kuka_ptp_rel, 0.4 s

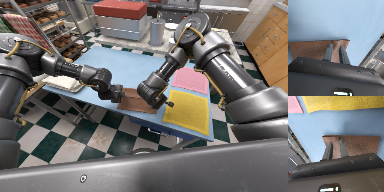R joints 102 -6 -131 123 -76 -34 146, 479 -121 876, 56 -14 -82, -79 20 -58, 21. L joints 97 17 -123 116 -53 -42 79, 541 107 875, 55 -14 -82, 80 -20 57, 21. Torso joints 732. Base. Head -6 54. Camera 123 -7 1418, 58 -6 -81, -10 -100 0

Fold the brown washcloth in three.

R: PTP_REL {A1 1.27, A2 1.74, A3 1.95, A4 1.96, A5 1.52, A6 2.42, A7 -1.49}
R: GRIP(23.8)
L: PTP_REL {A1 1.80, A2 -0.44, A3 0.59, A4 1.58, A5 -2.93, A6 3.95, A7 3.10}
